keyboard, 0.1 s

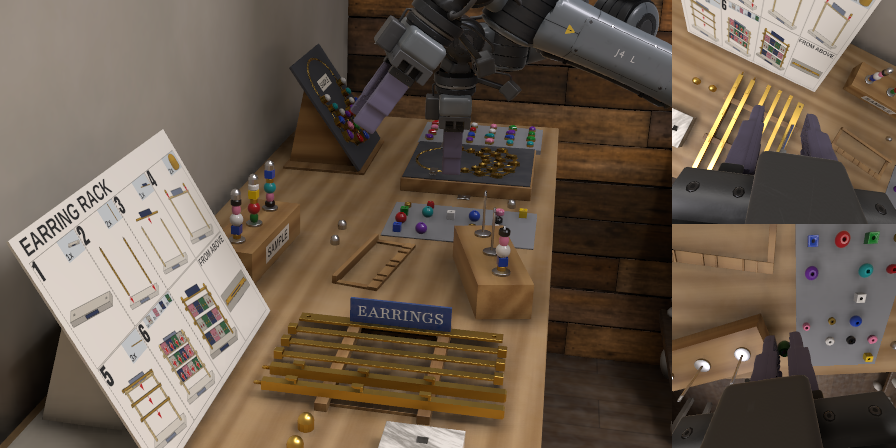R 194 510 1579, 0 100 0, 8 0 100, 13. L 41 328 1215, -57 82 -3, -5 -1 100, 40. Base. Camera 655, 0 36 93, 100 -1 0

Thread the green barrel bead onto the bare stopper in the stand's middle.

R> d6 r6 s20 q1 x4
